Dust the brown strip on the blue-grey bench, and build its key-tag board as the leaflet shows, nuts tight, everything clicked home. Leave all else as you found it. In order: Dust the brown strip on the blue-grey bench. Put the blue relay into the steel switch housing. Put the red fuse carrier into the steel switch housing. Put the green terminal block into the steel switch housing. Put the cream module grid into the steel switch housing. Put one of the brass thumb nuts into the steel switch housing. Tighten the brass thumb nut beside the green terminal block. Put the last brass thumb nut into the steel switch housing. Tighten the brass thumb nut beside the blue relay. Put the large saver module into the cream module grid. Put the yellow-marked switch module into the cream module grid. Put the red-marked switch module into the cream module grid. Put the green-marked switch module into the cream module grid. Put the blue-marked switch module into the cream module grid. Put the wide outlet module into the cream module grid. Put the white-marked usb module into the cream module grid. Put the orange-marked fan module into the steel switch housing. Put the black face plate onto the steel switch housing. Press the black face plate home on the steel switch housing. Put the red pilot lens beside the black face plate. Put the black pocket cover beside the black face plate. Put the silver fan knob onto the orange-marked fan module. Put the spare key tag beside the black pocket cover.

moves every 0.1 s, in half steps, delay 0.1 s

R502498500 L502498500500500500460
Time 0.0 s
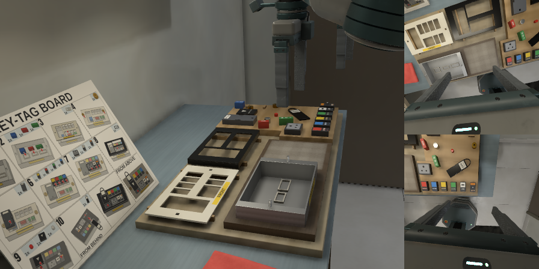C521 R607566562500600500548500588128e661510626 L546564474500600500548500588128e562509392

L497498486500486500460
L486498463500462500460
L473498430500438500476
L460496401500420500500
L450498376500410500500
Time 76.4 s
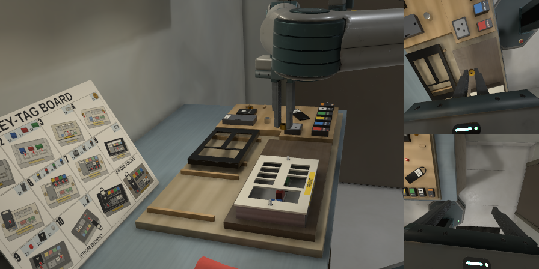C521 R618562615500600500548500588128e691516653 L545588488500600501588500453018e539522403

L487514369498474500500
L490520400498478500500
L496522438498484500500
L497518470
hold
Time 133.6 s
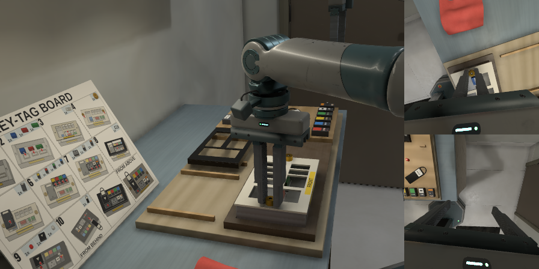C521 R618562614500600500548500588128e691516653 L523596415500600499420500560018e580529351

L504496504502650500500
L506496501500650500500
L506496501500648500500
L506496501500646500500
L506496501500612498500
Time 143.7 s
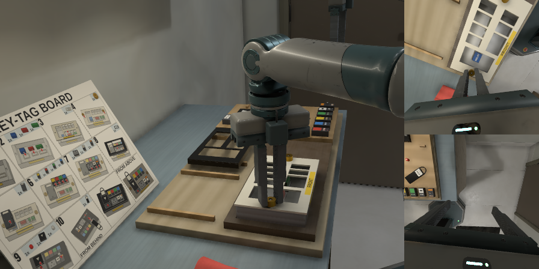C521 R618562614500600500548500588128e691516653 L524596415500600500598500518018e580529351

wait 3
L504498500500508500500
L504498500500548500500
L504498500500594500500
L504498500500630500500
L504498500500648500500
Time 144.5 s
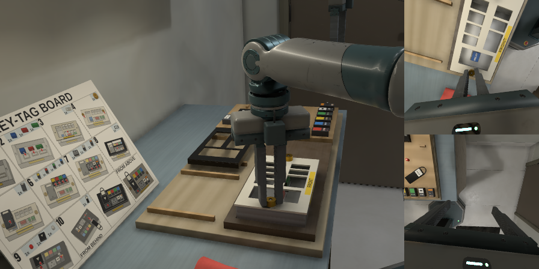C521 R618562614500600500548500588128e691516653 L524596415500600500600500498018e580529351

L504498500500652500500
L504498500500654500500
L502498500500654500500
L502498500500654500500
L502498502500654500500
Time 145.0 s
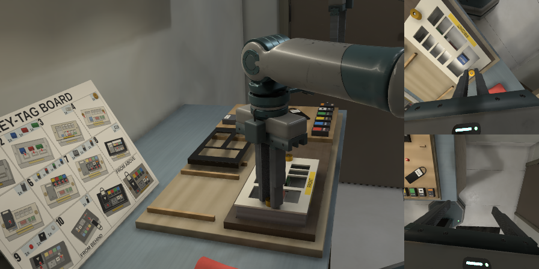C521 R618562614500600500548500588128e691516653 L524596415500600500549500413018e580529351

L502498502500654500500
L502498502500654500500
L502498502500654500500
L502498502500654500500
L502498502500654500500
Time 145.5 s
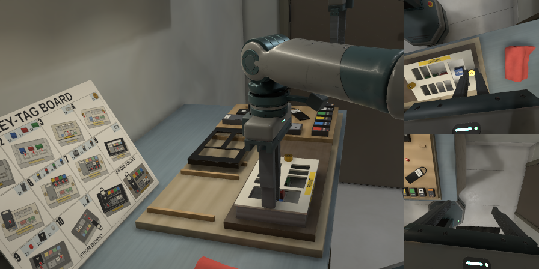C521 R618562614500600500548500588128e691516653 L524596415500600500447500415018e580530352

L502498502500654500500
L504498502502654500500
L504498502502654500500
L504498502502654500500
L504498502500654500500
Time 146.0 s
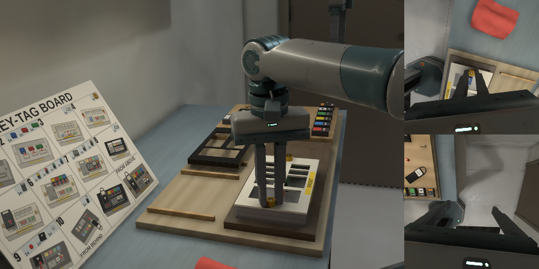C521 R618562614500600500548500588128e691516653 L524596415500600500400500507018e580530352

L504498502500654500500
L504498502500654500500
L504498502500654500500
L504498502500654500500
L504498502500650500500
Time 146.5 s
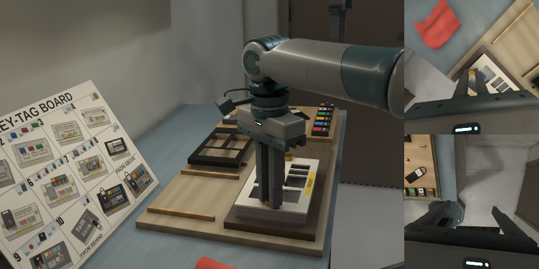C521 R618562614500600500548500588128e691516653 L524596415500600500458500591018e580529351

L502498500500486500500
hold
hold
hold
hold
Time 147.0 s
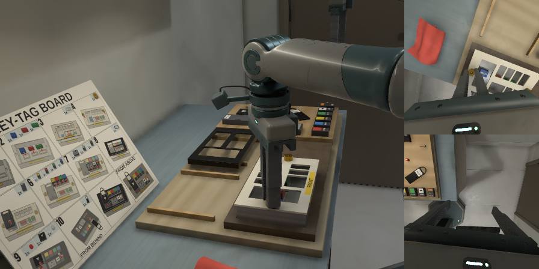C521 R618562614500600500548500588128e691516653 L524596415500600500480500598018e580530351

L500498500500494500510
hold
L502498500
hold
hold
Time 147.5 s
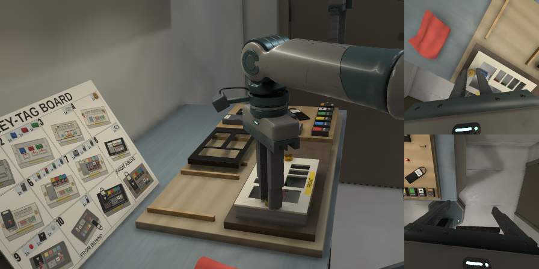C521 R618562614500600500548500588128e691516653 L523596415500600500471500596028e580530352

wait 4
L502500500
hold
hold
L502480500
L503462506
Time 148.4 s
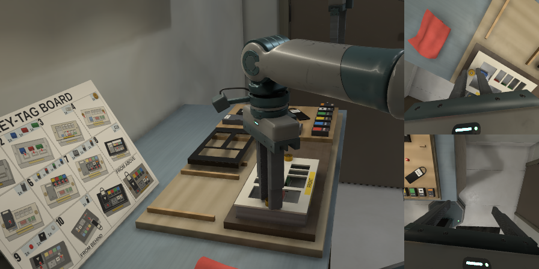C521 R618562614500600500548500588128e691516653 L524596415500600500471500596028e580530352

L502454536500494502500
L502462576500488500500
L502476618500480500500
L499486647500476500540e389628622
L498492661500472500540e387590634
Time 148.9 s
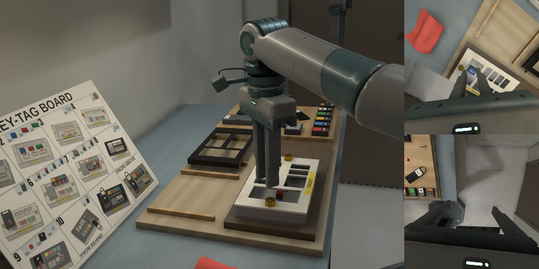C521 R618562614500600500548500588128e691516653 L524589427500600500465500594028e573541358

L500494667498472500540e392540629
L500496667498470500540e398496627
L503496669500468500537e406472624
L501496669502466502500e414458625
L501496671502466502500e420442627
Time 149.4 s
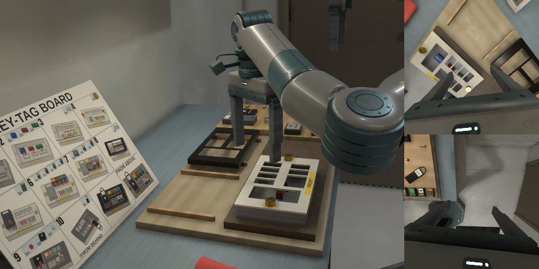C521 R618562615500600500548500588128e691516653 L523589461500600499446501584113e552550383

L501498671502464502500e427430634
L501498669502464500500e436438641
L501498669502462500500e446456648
L501498669502464500500e457462651
L499500671502464502500e467476656
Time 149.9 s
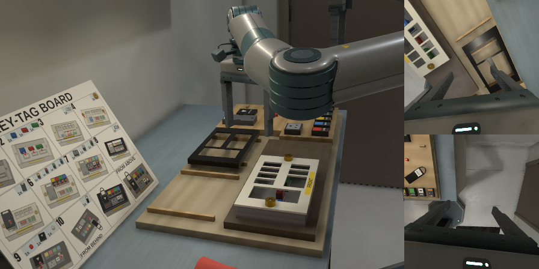C521 R618562615500600500548500588128e691516653 L523589495500600498427501568113e537538411

L499500671502466502500e478484661
L499500671502466502500
L501502671504468502500
L500506663504470500500
L501510649502472500500
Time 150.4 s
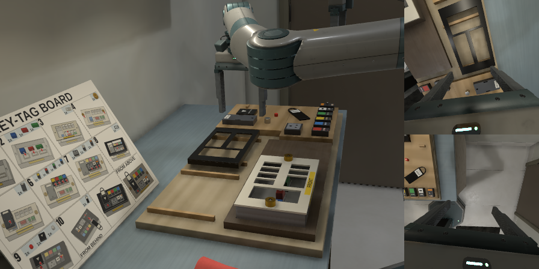C521 R618562615500600500548500588128e691516653 L522588530500600498413501548113e532534444

L500516621502474502500
L501522590502476502500
L501520552
L500512524
hold
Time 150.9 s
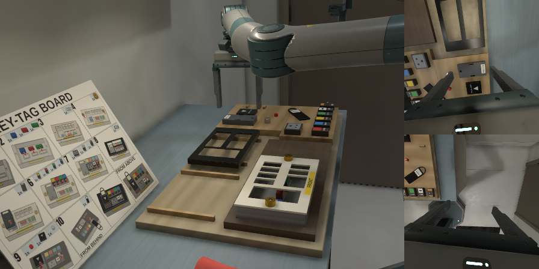C521 R619562615500600500548500588128e691516653 L522592551500600499406500534113e536534468

hold
hold
hold
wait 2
L499500494
hold
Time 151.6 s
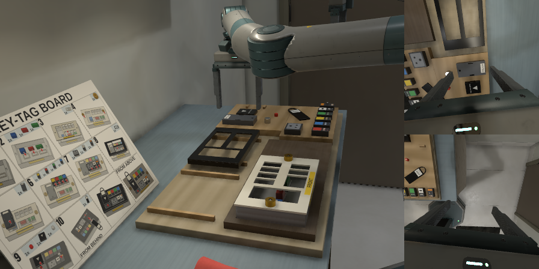C521 R618562615500600500548500588128e691516653 L522592551500600499406500533113e536535468

hold
hold
hold
L504518500502502500500
L504538502502504500500
L504554502
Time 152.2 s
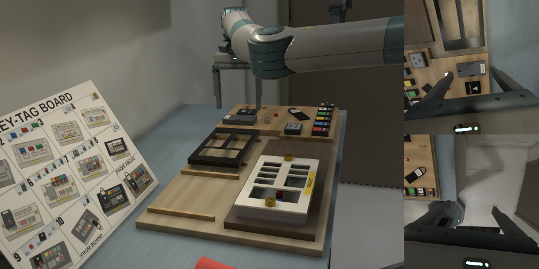C521 R619562615500600500548500588128e691516653 L522593551500600500406500534113e536535468

L502552500
L502536498
hold
L502504498
hold
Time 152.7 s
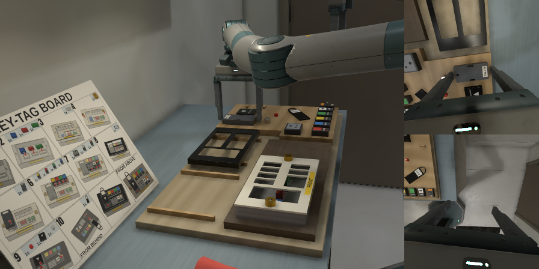C521 R618562615500600500548500588128e691516653 L523602552500600500406500535113e536540467

hold
L502498498500500500472
hold
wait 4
L500462496
L501426490
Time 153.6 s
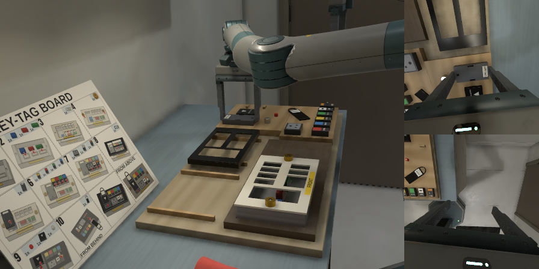C521 R618562615500600500548500588128e691516653 L523602552500600500406500535099e536540468

L502396462
L504398423
L504422377
L505448347e481472353
Re496504500 L507474326500500498500e488472334
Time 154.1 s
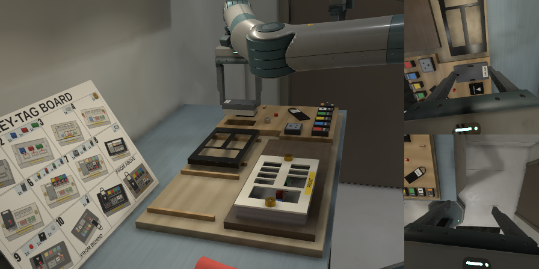C521 R619562615500600500548500588128e691516653 L523586543499600500406499535099e534532458

L508488320e499478327
L510496318
L510498318
L510500316
L510500316
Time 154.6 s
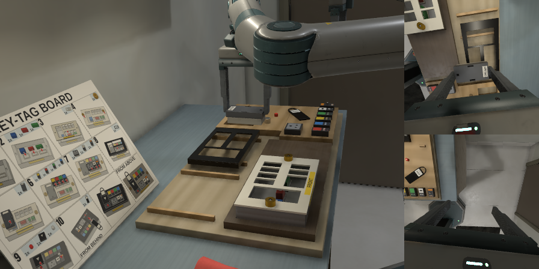C521 R618562615500600500548500588128e691516653 L524583508499600501406499535099e534529424

L508500318
L508500318
L508500318
L510500318
L510498320e598490356
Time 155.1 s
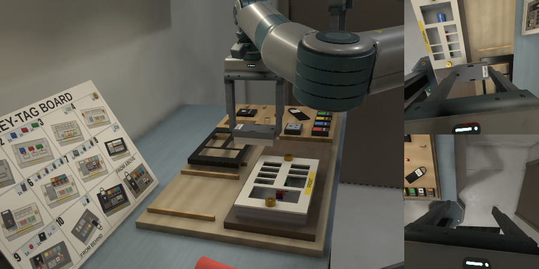C521 R618562615500600500548500588128e691516653 L525583472500600501406499535099e545530390

L510500322e607488365
L509504330
L509508344
L508514375
L507520407
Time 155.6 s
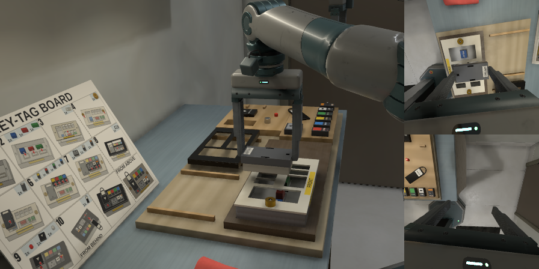C521 R618562614500600500548500588128e691516653 L527584437500600501406500535099e567528362

L505516445
hold
hold
L502498498
hold
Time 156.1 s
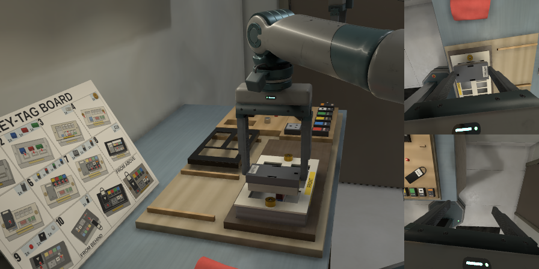C521 R618562614500600500548500588128e691516653 L527587425500600500406500535099e575528355

hold
hold
hold
L502496504
hold
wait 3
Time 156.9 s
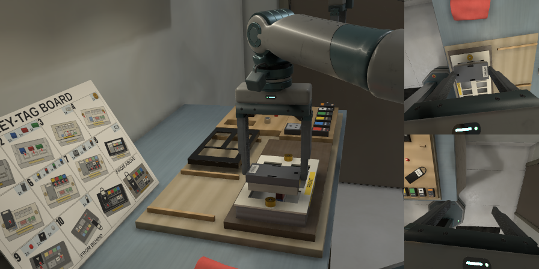C521 R618562614500600500548500588128e691516653 L527587425500600500406500535099e575528355

L502510500500502500500
L502520498
L502528498
L502526498
L502518500
hold
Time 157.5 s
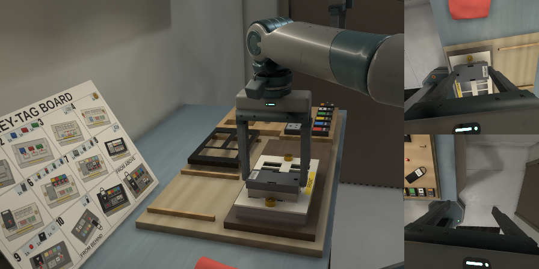C521 R618562614500600500548500588128e691516653 L527590425500600500407500536099e575528355

L502502500
hold
hold
L502508500
L502520500
L502530500
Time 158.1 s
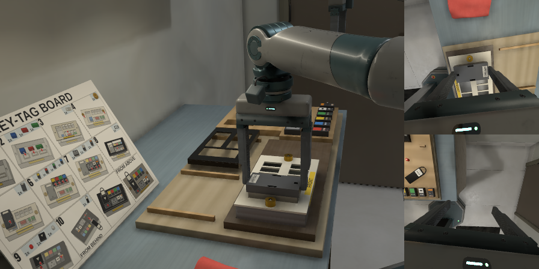C521 R618562614500600500548500588128e691516653 L527592425500600500407500536099e576528355

L502532500
L502524500
L502518500
L502510500
L502500500
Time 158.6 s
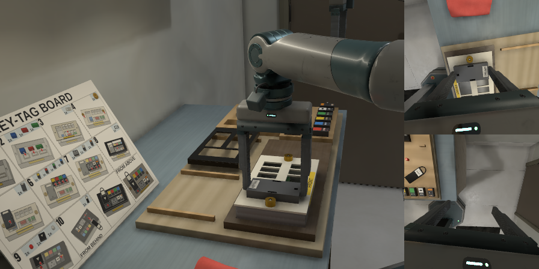C521 R619562615500600500548500588128e691516653 L527595425500600500407500536099e575529355

L502498500
hold
hold
hold
hold
L502498500500502500510
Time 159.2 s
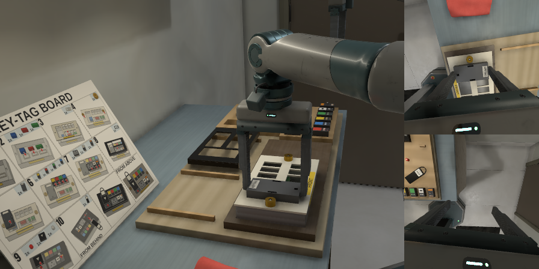C521 R618562614500600500548500588128e691516653 L527595425500600500407500536099e576529355

L502498500500502500508
hold
hold
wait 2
L502478500
L505458506
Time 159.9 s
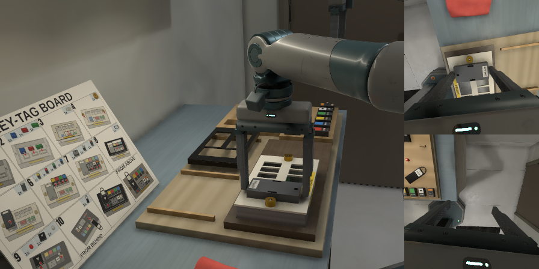C521 R618562614500600500548500588128e691516653 L527595425500600500407500537107e576529355

L519450534
L539458570
L557474611
L570486636500500500460
L577492649500500500460e405510592
